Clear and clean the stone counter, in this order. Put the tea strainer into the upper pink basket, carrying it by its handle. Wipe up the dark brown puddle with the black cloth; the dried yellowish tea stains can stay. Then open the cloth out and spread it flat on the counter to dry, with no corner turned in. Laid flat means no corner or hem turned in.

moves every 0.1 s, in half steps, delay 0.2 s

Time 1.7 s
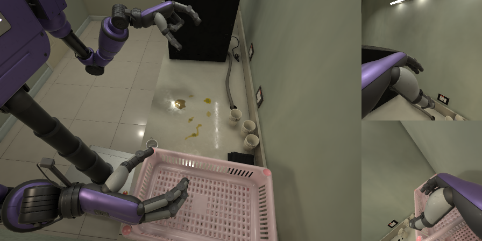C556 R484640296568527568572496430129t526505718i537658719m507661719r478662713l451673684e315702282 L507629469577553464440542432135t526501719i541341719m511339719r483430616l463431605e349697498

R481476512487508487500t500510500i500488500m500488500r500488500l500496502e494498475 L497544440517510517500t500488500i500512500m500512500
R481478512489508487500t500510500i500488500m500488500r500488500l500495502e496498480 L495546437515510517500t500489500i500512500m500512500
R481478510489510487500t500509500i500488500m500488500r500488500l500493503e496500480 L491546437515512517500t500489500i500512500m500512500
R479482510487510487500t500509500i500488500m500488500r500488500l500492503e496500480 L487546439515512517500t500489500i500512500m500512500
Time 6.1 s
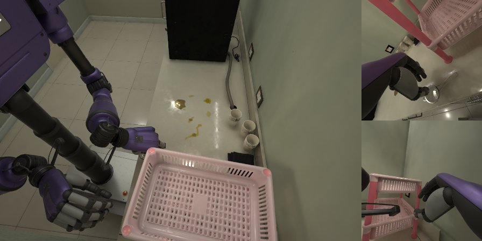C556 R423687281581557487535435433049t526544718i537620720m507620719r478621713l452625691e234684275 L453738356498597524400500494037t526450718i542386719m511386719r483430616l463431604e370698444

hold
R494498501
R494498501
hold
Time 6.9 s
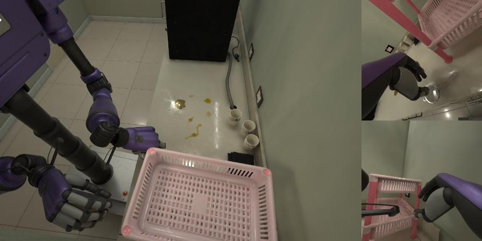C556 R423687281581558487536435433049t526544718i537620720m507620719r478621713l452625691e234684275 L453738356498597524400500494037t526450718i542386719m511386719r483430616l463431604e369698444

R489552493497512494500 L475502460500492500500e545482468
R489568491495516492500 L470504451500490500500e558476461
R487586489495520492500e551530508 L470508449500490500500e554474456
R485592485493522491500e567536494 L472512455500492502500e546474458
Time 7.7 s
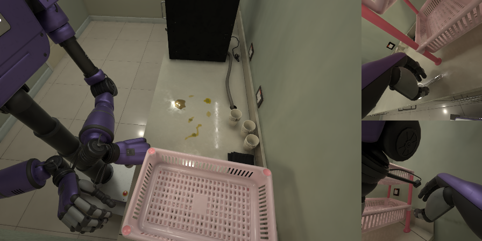C556 R419712276582544465511426433050t526544718i537620720m507620719r478621713l452625691e241688278 L444743341498597525401502484037t526450718i542386719m511386719r483430616l463431604e381692435

R497518494501504506500e528512498 L500530502e537486509
L500522502e528488504
L500512504e518492500
L500502502e512494497
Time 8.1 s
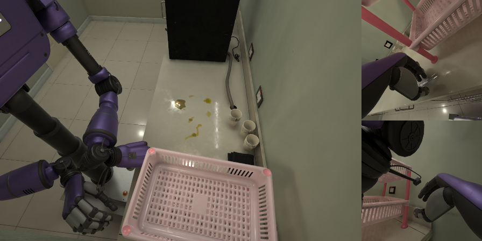C556 R418718274581543459506425434050t526544718i537620720m507620719r478621713l452625691e247691276 L444750341497597525401501484037t526450718i542386719m511386719r483430616l463431604e388690437

hold
hold
hold
hold
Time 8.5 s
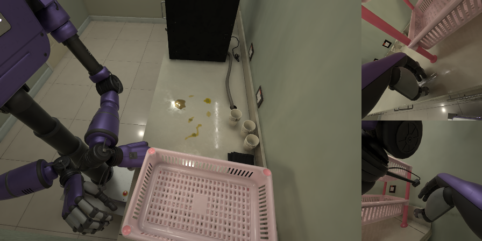C556 R418718274580545460508426433050t526544718i537620720m507620719r478621713l452625691e247691276 L445751341496597524401500484037t526450718i542386719m511386719r483430616l463431604e389690438

hold
R500500500 L496496502
hold
hold
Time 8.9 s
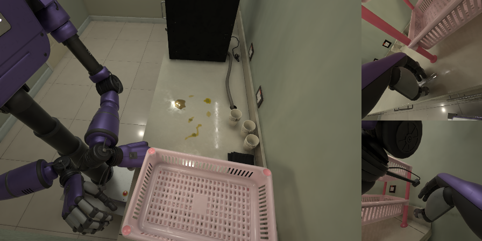C556 R418718274580545460508426433050t526544718i537620720m507620719r478621713l452625691e247691276 L444751341496597524401500484037t526450718i542386719m511386719r483430616l463431604e389690438

hold
hold
L500500498t500494500i500504500m500504500e519488490
L502500496e527484488
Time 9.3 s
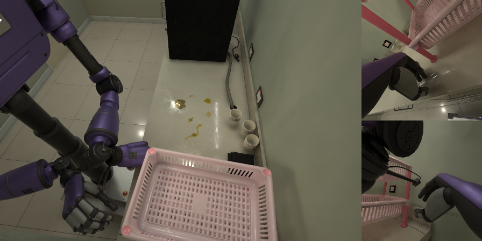C556 R418718274580545460508426433050t526544718i537620720m507620719r478621713l452625691e247691276 L444751341496597524401500484037t526450718i542386719m511386719r483430616l463431604e389690438

Lt500494500i500504500m500504500e523486490
Lt500495500i500504500m500504500
L498498500t500496500i500504500m500504500
R496498502 Lt500496500i500504500m500504500
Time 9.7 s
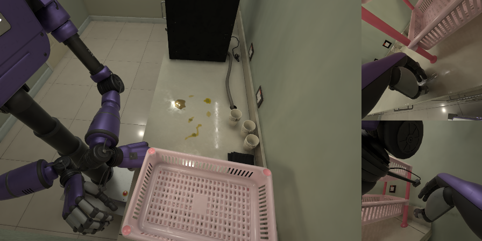C556 R418718274580545460508426433050t526544718i537620720m507620719r478621713l452625691e247691276 L445751340496597524401500484027t526444718i542391719m511390719r483430616l463431604e391688438

Lt500496500i500504500m500504500
Lt500496500i500504500m500504500
Lt500495500i500504500m500504500
Lt500499499i499500500m501500500
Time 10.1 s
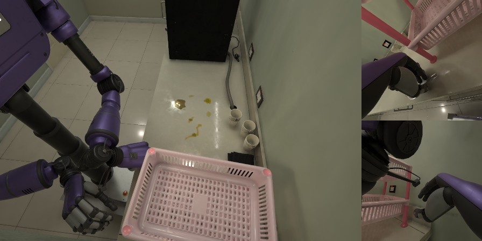C556 R418718274580545460508426433050t526544718i537620720m507620719r478621713l452625691e247691276 L445751340496597524401500484017t526439718i542396719m511395719r483430616l463431604e391688438

Lt500496498i499501499m500501499r500500497l500500498
Lr500500495l500500496
Lt500495499i500502499m500502499r500500495l501500496
Lr500500495l501499496
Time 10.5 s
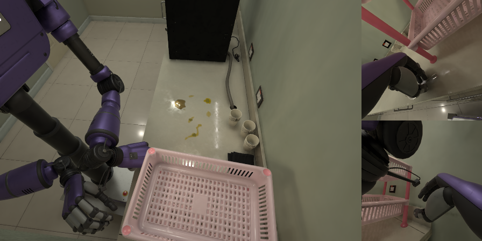C556 R418718274580545460508426433050t526544718i537620720m507620719r478621713l452625691e247691276 L445751340496597524401500484015t526438717i541396719m511396719r483430614l463431603e391688438

Lr500499495l501499496
Ll500499496
Lr499498497l500499497e517492491
Le539480495
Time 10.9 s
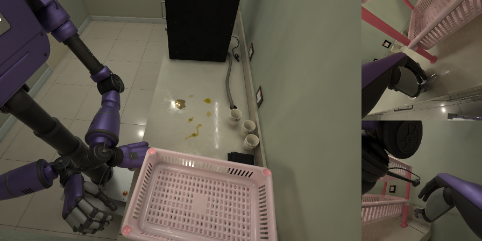C556 R418718274580545460508426433050t526544718i537620720m507620719r478621713l452625691e247691276 L445751340496597524401500484015t526438718i542396719m511396719r483429608l463430597e391688438

Le558470499
Le564462499
Le564460497
Le563458495
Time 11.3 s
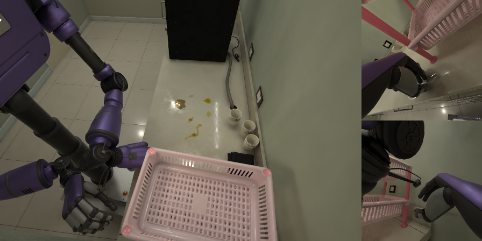C556 R418718274580545460508426433050t526544718i537620720m507620719r478621713l452625691e247691276 L445751340497597524401501484015t526438718i542396719m511396719r483428606l462429595e397686438

Le561458493
Le559456493
Le559454491
Le557452489
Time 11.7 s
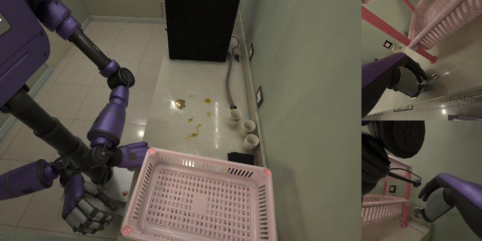C556 R418718274580545460508426433050t526544718i537620720m507620719r478621713l452625691e247691276 L445751340498597524401502484015t526437718i542396719m511396719r482428606l462429595e409678439

Le553452488
Le551450486
Le550448484
Le548446482
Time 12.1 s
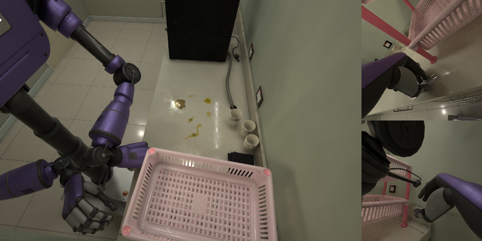C556 R418718274580545460508426433050t526544718i537620720m507620719r478621713l452625691e247691276 L445751340498597524401502484015t526437718i542396719m511396719r482428606l462429595e419670438

Le546446482
Le544446480
Le542444477
Le538442477
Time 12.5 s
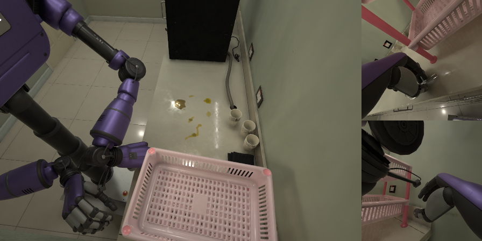C556 R418718274580545460508426433050t526544718i537620720m507620719r478621713l452625691e247691276 L445751340498597523401501484015t526437718i542396719m511396719r482428606l462429595e429660436

Le534442475
Le532442473
Le532440473
Le529440470
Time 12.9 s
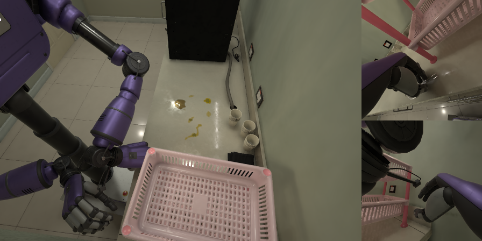C556 R418718274580544460508426434050t526544718i537620720m507620719r478621713l452625691e247691276 L445751340497597523401501484015t526437718i542396719m511396719r482428606l462429595e436648431

Le525440468
Le521440466
Le519440465
L498496502e517440465
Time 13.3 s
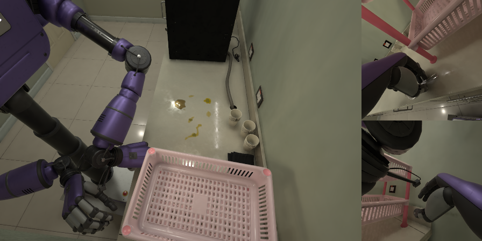C556 R418718274580544459508426434050t526544718i537620720m507620719r478621713l452625691e247691277 L445751340497597523401501484015t526437718i542396719m511396719r482428606l462429595e442636426

L499484506e518440475
L499466512e517450489
L500448518e519460512
L502436522e522462524
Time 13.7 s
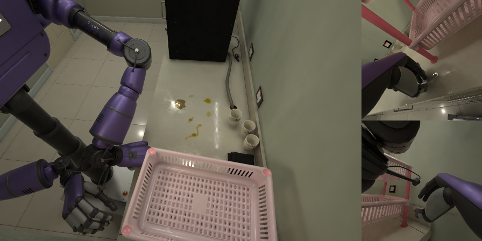C556 R418718274580545460508426433050t526544718i537620720m507620719r478621713l452625691e247691277 L445750341497597523401501484015t526438718i542396719m511396719r482428606l462429595e446623419

L502428522502502500500e522460524
L502422518e522456524
L503410516504506498500e520450520
L503398514504508496500t501496499i500502500m499503499r500499499e521438518
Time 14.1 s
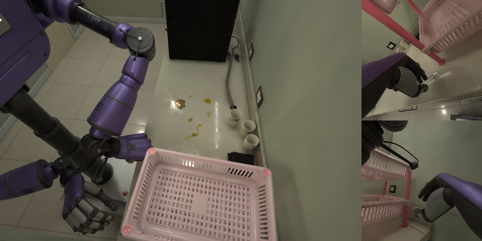C556 R418718275580544460508426434050t526544718i537620720m507620719r478621713l452625691e247691276 L446736345498597522401501485015t526438718i542396719m511396719r482428606l462429595e451613423

L503392514504508494500e520432520
L503390512504510494500e518432522
L503392512504510494500e516434523
L505392512503508494500e514428523
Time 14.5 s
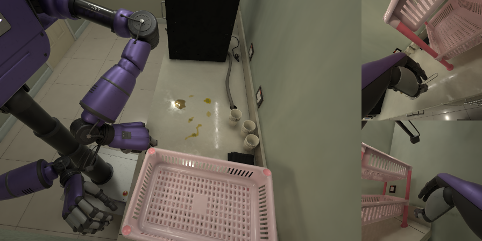C556 R418718274580544460508426434050t526544718i537620720m507620719r478621713l452625691e247691276 L447714348503598522401505491015t527438718i542396719m510396719r483428605l462429595e456600428

L503392512504508494500e512428523
L503390512504510494500e510430527
L503390512504510494500e507430531
L503392514503510494500e505430535
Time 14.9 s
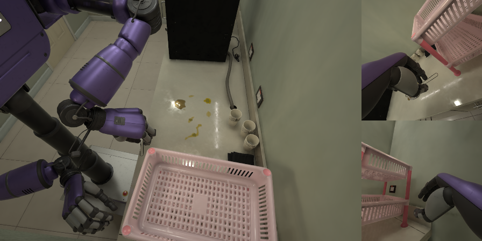C556 R418718274580544460508426434050t526544718i537620720m507620719r478621713l452625691e247691276 L449691351510597521401511499015t527438718i542396719m510397719r483427605l462429595e459585433

L503390512503510494500e503428536
L503392512503508494500e503430540
L507388507503508494500e499430538
L512392501503510494500e495430538
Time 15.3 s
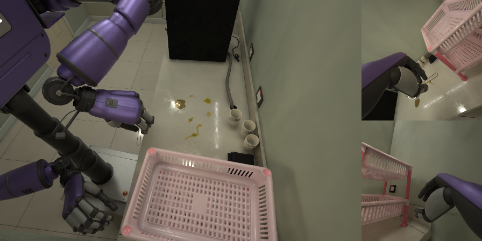C556 R418718275580545460508426433050t526544718i537620720m507620719r478621713l452625691e247692276 L451669354516597520401515507015t527438718i542396719m510397719r483427605l462429595e460569439

L521398486503512492500e493436532
L533404471503512492500e492442525
L546422452501510492500e485438507
L554444434499510492500e479432488
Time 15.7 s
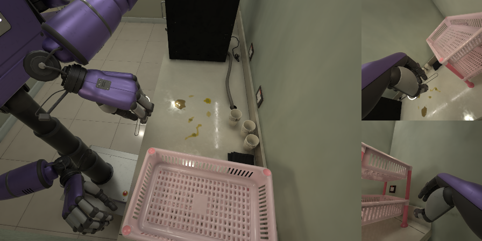C556 R418718275580544460508426434050t526544718i537620720m507620719r478621713l452625691e247691276 L455646353523595519403520516015t527438718i542396719m510397719r483427605l462429595e459553445

L559466423499510492500e484458477
L561482417497510492500e494498471
L563496417495508492500e501522468
L563502417495508492500e505534468
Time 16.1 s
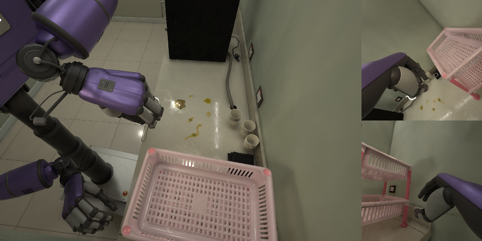C556 R418718274580545459508426433050t526544718i537620720m507620719r478621713l452625691e247691277 L467636338528594519405523523015t527438718i542396719m510397719r483427605l462429595e455538441

L561504415493508491500e509552467
L560504413493510489500
L561506415493510489500
L561506417491510489500e505558466
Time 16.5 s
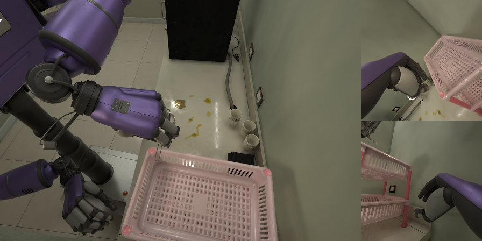C556 R418718274580545459508426433050t526544718i537620720m507620719r478621713l452625691e247691277 L481637319531593518407525527015t527438718i542396719m510397719r483427605l462429595e453542431

L561504415491510491500e513596471
L561504415491510489500e515626471
L563508417491508489500e509636469
L561510417491508489500e498636458
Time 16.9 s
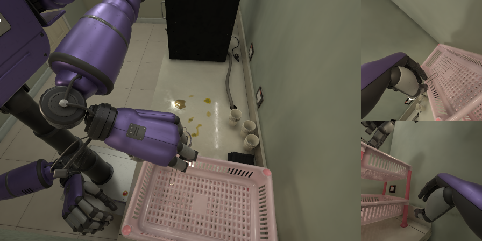C556 R418718274580545460508426433050t526544718i537620720m507620719r478621713l452625691e247691277 L495638301534593517409528532015t527438718i542396719m510397719r483427605l462429595e453552420

Re520510504 L563512419491508487500e488612455
L561520421491510485500
L554540428491510485500
L543560439491508487500e475574458
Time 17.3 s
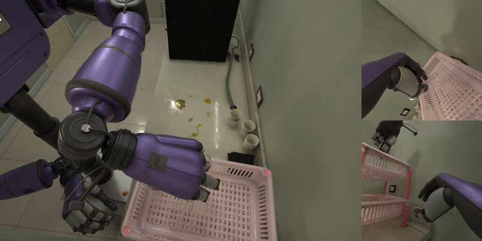C556 R418718274580545460508426433050t526544718i537620720m507620719r478621713l452625691e247691277 L509640282536592515411529536015t527438718i542396719m510397719r483427605l462429595e451575409

L525584464e482598480
L509594489
L500586502
L496568504
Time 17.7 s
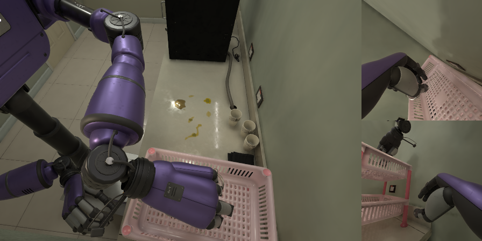C556 R418718274580545460508426433050t526544718i537620720m507620719r478621713l452625691e247691277 L517654271539591513413532538015t527438718i542396719m510397719r483427605l462429595e445586398

L494550501e490556501
L496542502e484562497
L498536502
L498530504
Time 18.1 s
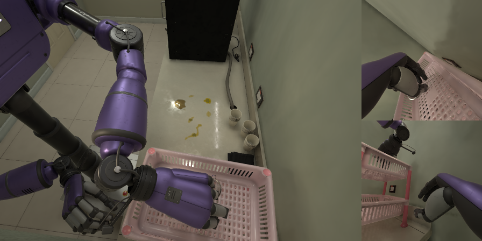C556 R418718274580545460508426433050t526544718i537620720m507620719r478621713l452625691e247691277 L518668271542590510415536538015t527438718i542396719m510397719r483427605l462429595e444598399

L496516502498502498500
hold
hold
hold
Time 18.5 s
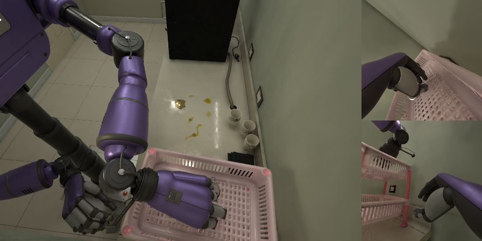C556 R418718274580545460508426433050t526544718i537620720m507620719r478621713l452625691e247691277 L518673271543590509415537538015t527438718i542396719m510397719r483427605l462429595e443604400

Lt499497499m500501499
Lt500499500i500501500m500501500
Lt500501500i500499500m500499500l500500501
Lt500502500i500498500m500498500l500500501
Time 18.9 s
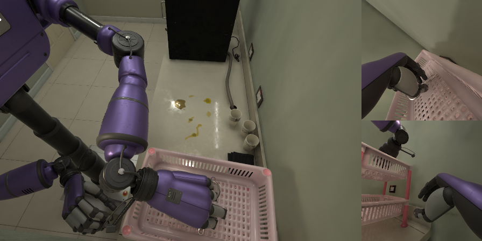C556 R418718274580545460508426433050t526544718i537620720m507620719r478621713l452625691e247691277 L518673271543590509415537538015t526438718i542396719m510396719r483427605l462429595e443604400

Lt500503500i500496500m500496500l501500500
Lt500507500i500494500m500494500r500501503l501501503
Lt500506500
Lr500501503
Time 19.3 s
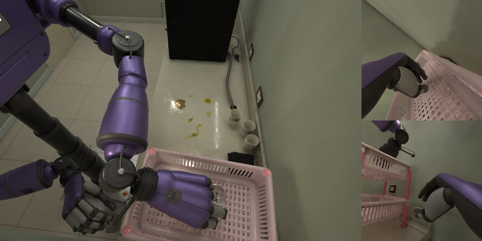C556 R418718274580545460508426433050t526544718i537620720m507620719r478621713l452625691e247691277 L518673271543590509415537538021t526441718i542393720m510393719r483427605l462429595e443604400

Lr500500504l500500503
hold
Lr500500504l501500503
Lr500500504l501500503
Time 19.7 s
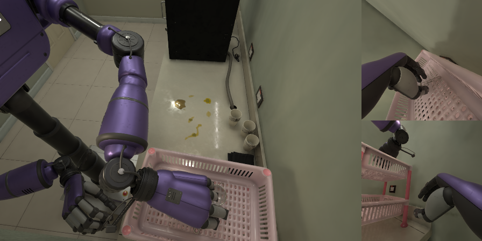C556 R418718274580545460508426433050t526544718i537620720m507620719r478621713l452625691e247691277 L518673271543590509415537538029t526446718i542390719m510390719r483428610l462430600e443604400

hold
Lr500501502l501501502
Lr500501501
L496496502t500504500i500497500m501497500r500501501
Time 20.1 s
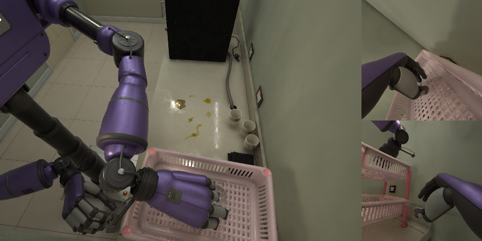C556 R418718274580545460508426433050t526544718i537620720m507620719r478621713l452625691e247691277 L518673271543590509415537538030t526446718i542390719m510390719r483428614l462430603e443604400

L496484502t500509500i500492500m501492500
L498466502t500508500
L498442500
L496424500e501464486
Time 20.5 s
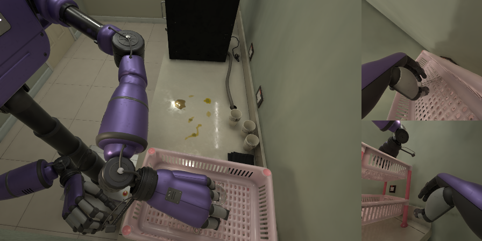C556 R418718274580545460508426433050t526544718i537620720m507620719r478621713l452625691e247691277 L518671271543590509415537538041t526452718i542384719m511385719r483430615l463432604e444604400

L496412502
L497410506
L504416520
L517426540498500500500e520470530
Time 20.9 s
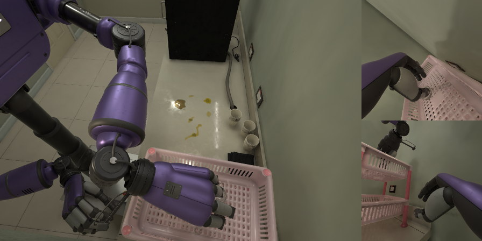C556 R418718274580545460508426433050t526544718i537620720m507620719r478621713l452625691e247691277 L518655271544590508416537538046t526454718i542382719m511382719r483430615l463432604e446597402

L533448565494502499500e533484565
L541470588492504499500e540502596
L547490602492504499500e538516614
L547502602492504499500e531526613
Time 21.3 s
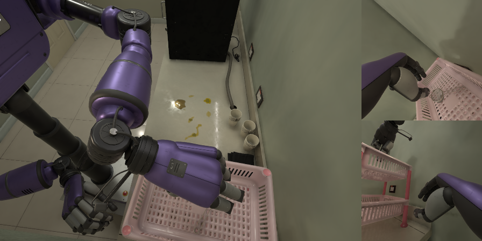C556 R418718274580544460508426433050t526544718i537620720m507620719r478621713l452625691e247691276 L523641280545589505417539538046t526454718i542382719m511382719r483430615l463432604e451589411

L548504600492504501500e523526606
L546506600492504501500e517524604
L548506600492504499500e511522603
L547506602492504499500e505522601
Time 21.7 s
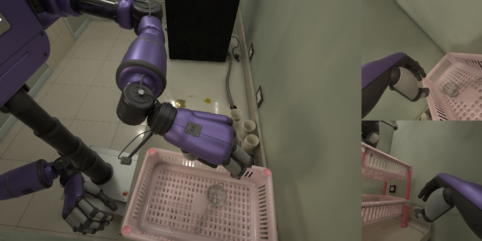C556 R418718274580545460508426433050t526544718i537620720m507620719r478621713l452625691e247691276 L533641301546589496419544539046t526454718i542382719m511382719r483430615l463432604e460592437

L548504600492504499500e499520600
L546508600492504501500e496518592
L548520596492504501500e491524586
L550532591492504499500e488530575
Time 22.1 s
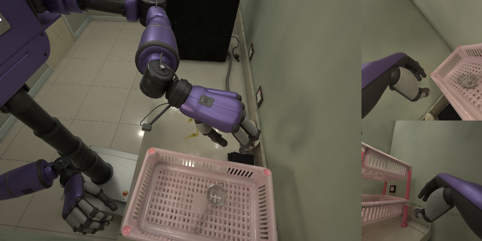C556 R418718274580545460508426433050t526544718i537620720m507620719r478621713l452625691e247691276 L544642321548587489422548539046t526454718i542382719m511382719r483430615l463432604e462596463

L552550577494502499500e485536555
L551568561494502501500e485544535
L545582538496502502500e490548503
L538594519498502502500e491552483
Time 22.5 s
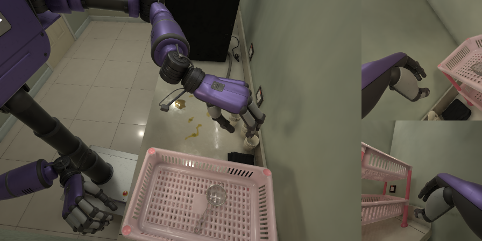C556 R418718275580545460508426433050t526544718i537620720m507620719r478621713l452625691e247691276 L556650338547587483423550539046t526454718i542382719m511382719r483430615l463432604e459600483

L534598505500500502500e495552459
L530600497500500502500e496552450
L527598492500500500500e495554443
L527600492500500500500e493554439
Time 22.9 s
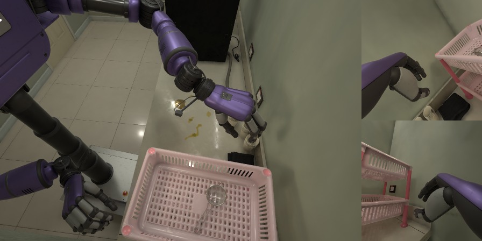C556 R418718275580545460508426433050t526544718i537620720m507620719r478621713l452625691e247691277 L565670342543588481422547541046t526454718i542382719m511382719r483430615l463432604e457608485

L527598492498500500500e492554433
L527600492498500500500e490554429
L527598492498500500500
L527598492500500500500
